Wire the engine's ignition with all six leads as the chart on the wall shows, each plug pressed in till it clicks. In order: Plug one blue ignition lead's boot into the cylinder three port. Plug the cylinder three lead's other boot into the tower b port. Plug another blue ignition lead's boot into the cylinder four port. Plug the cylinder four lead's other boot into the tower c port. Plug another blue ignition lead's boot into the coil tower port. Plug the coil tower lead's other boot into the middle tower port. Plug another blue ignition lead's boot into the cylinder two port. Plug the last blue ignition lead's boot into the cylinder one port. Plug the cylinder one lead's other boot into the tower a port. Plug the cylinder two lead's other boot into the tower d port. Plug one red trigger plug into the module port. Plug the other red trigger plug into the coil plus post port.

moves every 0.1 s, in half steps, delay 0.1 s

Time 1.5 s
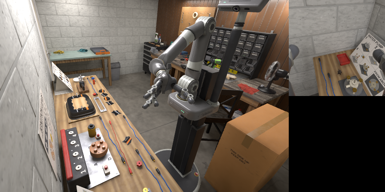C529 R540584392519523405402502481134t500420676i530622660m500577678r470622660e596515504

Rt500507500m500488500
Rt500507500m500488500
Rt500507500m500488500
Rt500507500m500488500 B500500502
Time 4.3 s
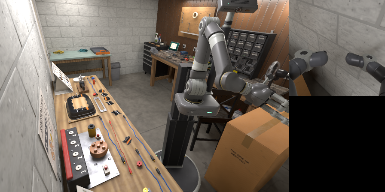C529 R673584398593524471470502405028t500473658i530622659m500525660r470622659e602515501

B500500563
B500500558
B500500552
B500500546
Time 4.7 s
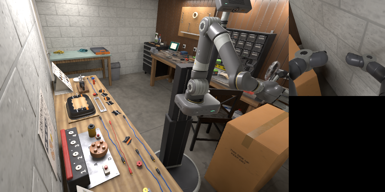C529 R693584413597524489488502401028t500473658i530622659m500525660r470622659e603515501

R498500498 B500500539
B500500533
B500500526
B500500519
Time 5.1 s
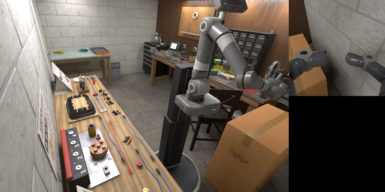C529 R702584424597524500500502400028t500473658i530622659m500525660r470622659e604515501

R498498500500502500500 B500500511
R498498498
hold
hold
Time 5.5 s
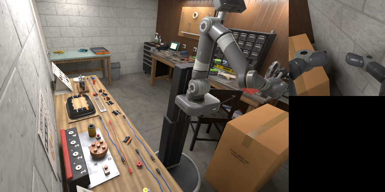C529 R705584427597524502502502400028t500473658i530622659m500525660r470622659e604515502

hold
hold
hold
R500504500
R500514500e500514500
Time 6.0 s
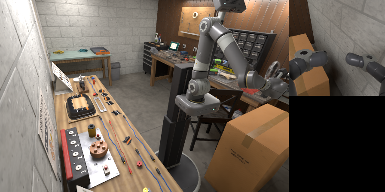C529 R704584427597524502502502400028t500473658i530622659m500525660r470622659e604515502

R500528500e500532502
R500540500e500542500
R500550500e501542494
R500550500e501540494
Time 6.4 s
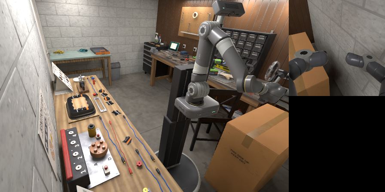C529 R704592427597524502502502400028t500473658i530622659m500525660r470622659e604521502

R500542498e502540498
R500540500e500540500
R500540500e500540500
R500540500e500540502
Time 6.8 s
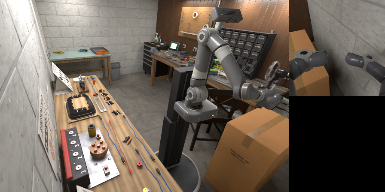C529 R705602427597524502502502400028t500473658i530622659m500525660r470622659e604530501

R498540500e500540502
R498538500e498540502
R500538500e498540500
R500538500e500540502
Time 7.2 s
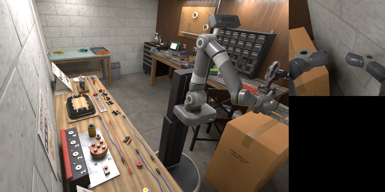C529 R704610427597524502502502400028t500473658i530622659m500525660r470622659e604539501

R500530500e497540508
R500514500e497530508
hold
hold
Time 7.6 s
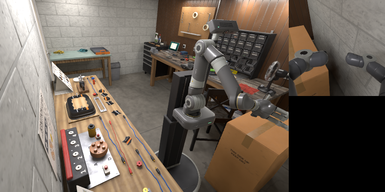C529 R704615427597523502502502400028t500473658i530622659m500525660r470622659e604547502

hold
hold
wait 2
R497502494
R490504485498502500500
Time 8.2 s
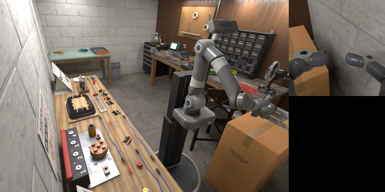C529 R704615427597524502502502400028t500473658i530622659m500525660r470622659e604547502

R482504476496504503500
R477504467496504503500
R470506458495504505500
R460510449493506505500
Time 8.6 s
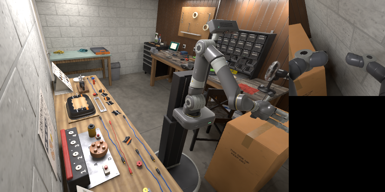C529 R701616422597525499500500400028t500473658i530622659m500525660r470622659e604547500

R451510442493506505500
R440514436491508507500
R429518429491510509500
R417520427492510511500
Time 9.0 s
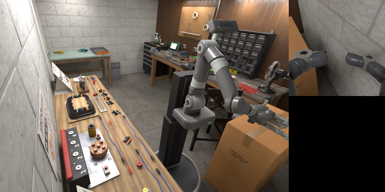C529 R690619409595529493495493400028t500473658i530622659m500525660r470622659e606546495

R405524427490510514500
R388530425490512516500
R373534427493514519500
R357538431493514521500
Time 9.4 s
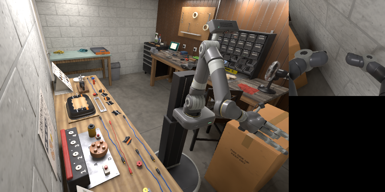C529 R665625391590539482487485402028t500473658i530622659m500525660r470622659e606546486

R342542442493514523500
R326548452496514527500
R309550466500514528500
R296554484504516528500
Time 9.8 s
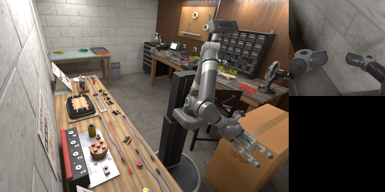C529 R634634380581551472481478404028t500473658i530622659m500525660r470622659e605547479

R296554501512522525500
R310550511519530518500e483514448
R338546513523538507500e486516443
R370542506526546496500e486520443
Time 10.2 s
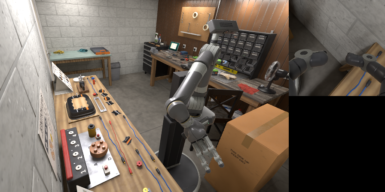C529 R590646379567566465468482407028t500473658i530622659m500525660r470622659e600550467

R389536500527554488500e486522443
R398532496526558482500e490524441
R402530496523562481500e492528441
R403528498523562481500e494530442
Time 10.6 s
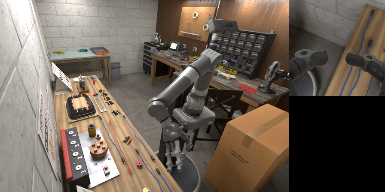C529 R560655380556568453431507428028t500473658i530622659m500525660r470622659e596557451

R399522502522562481500e494532442
R396518507518564483500e496536442
R394514509514562486500e496538442
R395508513512562486500e496540444
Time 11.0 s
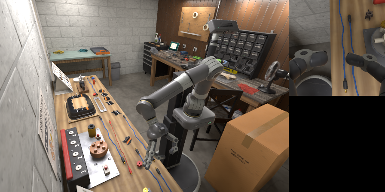C529 R540659381543570442410525464028t500473658i530622659m500525660r470622659e594563441

R397504517512562488500e498544446
R406504517513560490500e504546445
R419510515515558490500e511548446
R437518513517554490500e517548449
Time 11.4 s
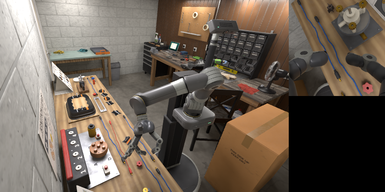C529 R515661385519574435408537515028t500473658i530622659m500525660r470622659e593575426

R453526513517550492500e524546452
R467528511517546494500e530544457
R475530510518544495500e535542461
R477528507516544498500e535540465
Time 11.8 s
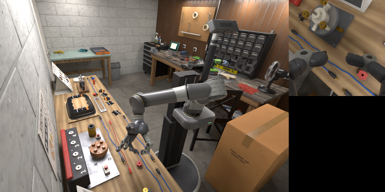C529 R504667388502582442423538551028t500473658i530622659m500525660r470622659e598584416

R477522507514544498500e536540469
R479518509512542500500e536542471
R479512509510540503500e537542473
R479508507508540503500e535540475
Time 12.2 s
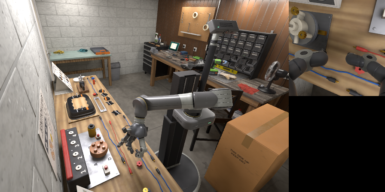C529 R499671390488587452442533574028t500473658i530622659m500525660r470622659e604591411

R481504507507538505500e533540477
R480500505503536508500e535540479
R479496507501536508500e532542481
R477492509501534510500e530544482
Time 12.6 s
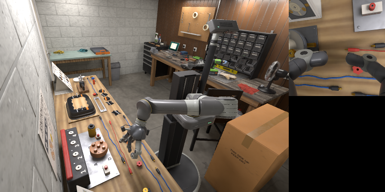C529 R494672392471588463468528591028t500473658i530622659m500525660r470622659e612602406

R472488514502532514500e528546482
R468484519503528518500
R463482527505524518500
R462482534506518517500
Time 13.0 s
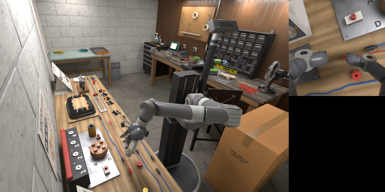C529 R487669396454585473487524596028t500473658i530622659m500525660r470622659e616611402

R463484536509512519500e500548486
R463484538511508519500e496552484
R465486539512506516500e490544487
R467486539512504514500e488538490
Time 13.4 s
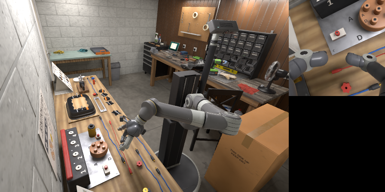C529 R478665405442580483493516599028t500473658i530622659m500525660r470622659e615620399

R471486536512504512500e489534492
R476488532512504510500e491530493
R480490527510502511500e491524495
R481490525509502509500e493524495
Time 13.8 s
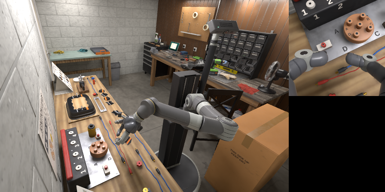C529 R473662412436576491495508600028t500473658i530622659m500525660r470622659e613625398

R487490520507502507500e493518497
R490494516507500505500e495518497
R492496511505500503500
R495496507503500504500
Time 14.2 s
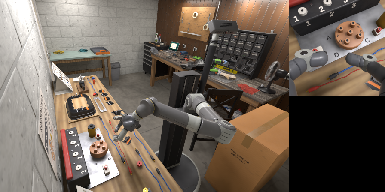C529 R469660416432573496495501600028t500473658i530622659m500525660r470622659e611629397

hold
hold
R500500500
hold
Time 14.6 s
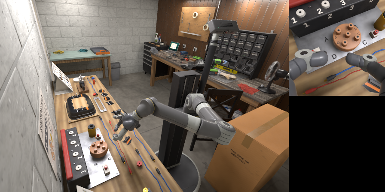C529 R469660417430572497495500600028t500473658i530622659m500525660r470622659e611630397

hold
R516510502501508494500
R533520503500514486500
R547526501499518482500
R555530504499524478500
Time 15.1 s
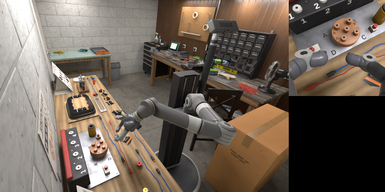C529 R474663418435576501502500600028t500473658i530622659m500525660r470622659e614630397

R559530504501526476500
R561530501498526474500e512492502
R559528504496526474500e502492502
R557526504496526472500
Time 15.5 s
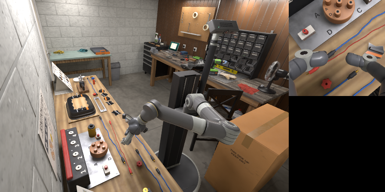C529 R487670419450586511521500598028t500473658i530622659m500525660r470622659e617630397

R557526504496526472500
R557526504494526475500
R557524504492526475500
R557524504490526475500
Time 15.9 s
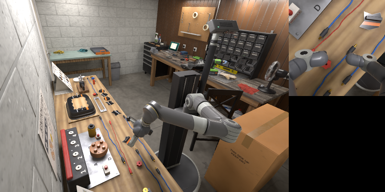C529 R498675420467593515538499593028t500473658i530622659m500525660r470622659e618627398

R555528502488526475500
R555530502488526475500
R553530503488526475500
R551532503486526476500
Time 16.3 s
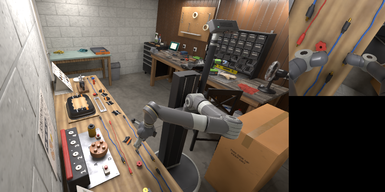C529 R511681420486598512555498583028t500473658i530622659m500525660r470622659e618621399

R547534503485526478500
R543536504485526480500e486490502
R539542503485526480500e480500499
R533546501483526480500
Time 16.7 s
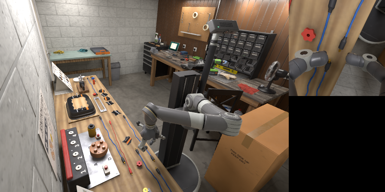C529 R522689420503600502570496571028t500473658i530622659m500525660r470622659e617618400

R527554502481526482500
R523558503482526484500
R516558502484522486500
R510552501484518490500
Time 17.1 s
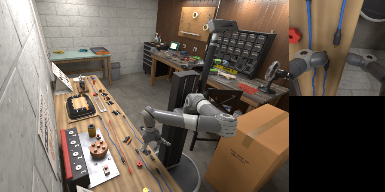C529 R529700420515598487583495556028t500473658i530622659m500525660r470622659e611620399

R504530501491510493500
R502508502498504498500
hold
R500500500500500500500
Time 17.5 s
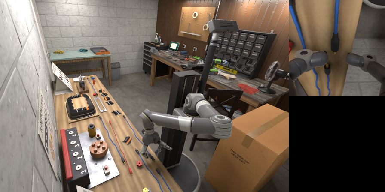C529 R530707420518596478587494549028t500473658i530622659m500525660r470622659e607622398

R500500500
R500502500
R502514500
R502528498498500498500
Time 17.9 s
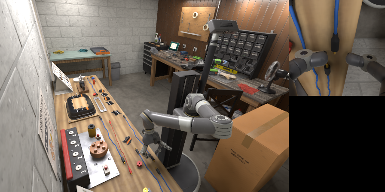C529 R530708420519596478587494549028t500473658i530622659m500525660r470622659e607623398

R502534498
R500532500
R502528500
R500520500
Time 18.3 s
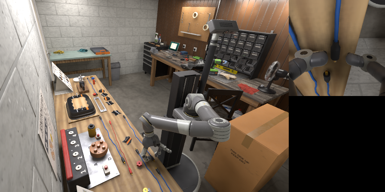C529 R530714420520595477587494549028t500473658i530622659m500525660r470622659e606627397

R500510500
Rt500499501
hold
hold
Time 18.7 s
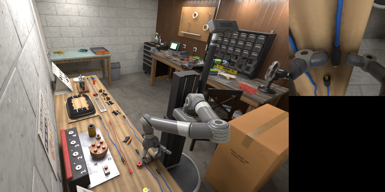C529 R530716420519596477587495549027t500474657i530622659m500525660r470622659e606628397

Rt500503501i500503497m500495500r500503497
hold
Rm500495500
Rt500503501i500503497m500495500r500503497
Rm500495500
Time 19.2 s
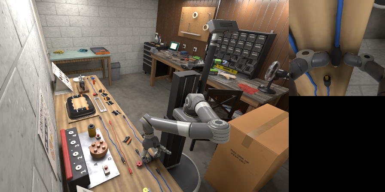C529 R530716420519596477587495549021t500476657i530621660m500520660r470621660e606629397

Rt500498501m500495500
R502506502m500495500
Rm500495500
Rt500502500m500496498
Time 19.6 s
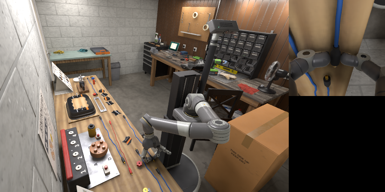C529 R530716420519596477587495549014t500477656i530621661m500514660r470621661e606629397

Rt500509497i500501499m500486492r500501499
Rt500516493i500497502m500478484r500497502
Rt500517492i500494505m500475483r500494505
R500492502502498502500t500518492i500493505m500474483r500493505
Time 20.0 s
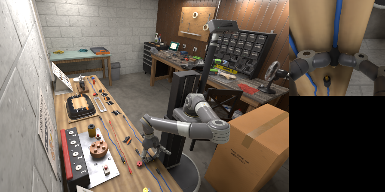C529 R530717420519596477587495549009t500479656i530616664m500511658r470616664e606629397

R496472501508496503500i500495503r500495503
R487450496513492506500t500516492i500496503m500475484r500496503
R477436495518488512500t500512494i500492505m500480488r500492505e529490502
R467430493520486515500t500509496i500492505m500484491r500492505e527494502
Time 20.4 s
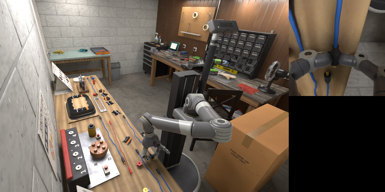C529 R529711420517597483585494552009t500480657i530610668m500512659r470610668e609626397

R454428490525484517500i500496503r500496503e516496502
R442430488525482519500t500511494i500497501m500482489r500497501e506504499
R432436487525480521500t500513493m500479487
R423444487523482521500t500515492i500499500m500477485r500499500
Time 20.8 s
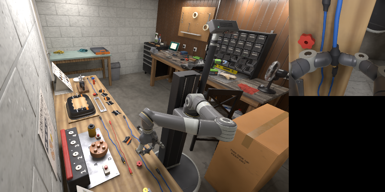C529 R517693418503600504578495562009t500480657i530603673m500512660r470603673e611626398

R417450487523482523500t500517490i500497502m500474482r500497502
R413454488522482525500i500495502m500473481r500495502
R410460489520482525500t500518490i500496502m500472481r500496502
R408464491520482525500
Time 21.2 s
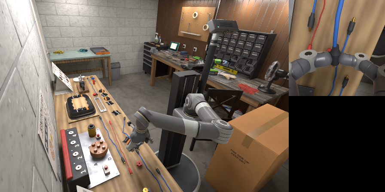C529 R498682416485597521570496572008t500480657i530598675m500512660r470598675e605631397

R404468493520482527500i500497501r500497501e465546497
R402472494518482528500e464550499
R402476496516482528500e460550500
R401478500516482528500e460548502
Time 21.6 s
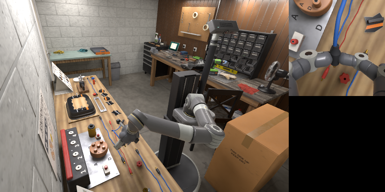C529 R476675414464588531560496580008t500480657i530595676m500512660r470595676e595640397

R400484504514482528500
R400490506514482528500
R398486508512482531500e459552510
R398492510510482529500e462558514
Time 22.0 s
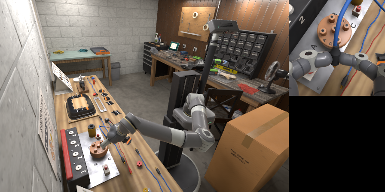C529 R454671415444575535550497586008t500481657i530595676m500512660r470595676e585649399

R399494512510482529500
R399496514510482531500
R397498517508480531500
R398502521508480531500e457552524
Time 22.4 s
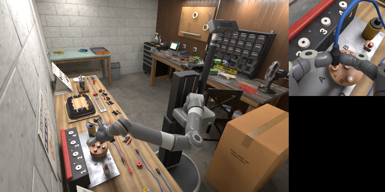C529 R431669418426559533539498592008t500481657i530595676m500512660r470595676e575658403

R400510522506482531500e454562531
R406522521506482531500
R414532520506482529500e466548529
R430538520504484526500e475530522
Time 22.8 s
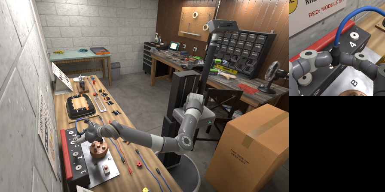C529 R412671421414543526529499596008t500481657i530595676m500512660r470595676e567667408

R448540515501488522500e484518514
R467530511500492516500t500518489e491508507
R487514506
R499504504
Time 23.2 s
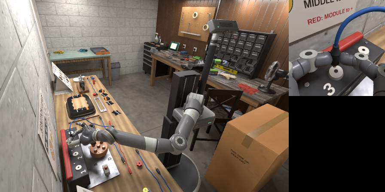C529 R399678424406528519520500598008t500481657i530595676m500512660r470595676e562671412

Rt500516491i500498501m500476486r500498501
Rt500512493i500494502m500481490r500494502
Rt500509495i500495502m500486493r500495502
Ri500499500m500486493r500499500
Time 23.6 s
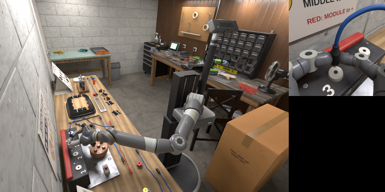C529 R399679424406528519520501598009t500480657i530591678m500513661r470591678e562671412

Ri500502499r500502499
R500500502502500500500
R502506502504500501500i500503499r500503499e504500497
R505510503507500503500e508504497
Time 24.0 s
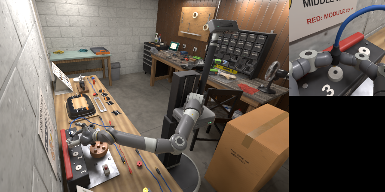C529 R399679425406528519520500598009t500480657i530592677m500513661r470592677e562671411

R502514502e506500497
R500514500502500502500e502498498
R500514500
R502512500
